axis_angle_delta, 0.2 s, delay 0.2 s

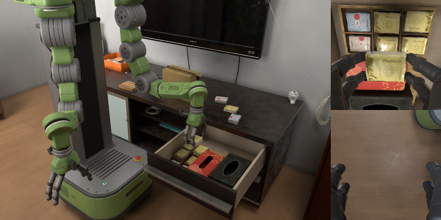R 318 -415 545, 0 0 -100, 0 100 0, 126, tips 18 -74 147, 18 74 147, -18 74 147, -18 -74 147. L 477 175 493, 0 0 -100, -1 100 0, 64, tips 18 40 147, 18 -40 147, -18 -40 147, -18 40 147. Base. Camera 1052 -840 1271, -52 71 -47, 80 59 0

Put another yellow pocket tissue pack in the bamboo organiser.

right position: 0.0 0.0 0.0
left position: -0.5 0.0 -3.7; gripper: 6.1; thumb: 0.0 -0.1 0.0; index: 0.0 0.1 0.0; middle: 0.0 0.1 0.0; ring: 0.0 -0.1 0.0
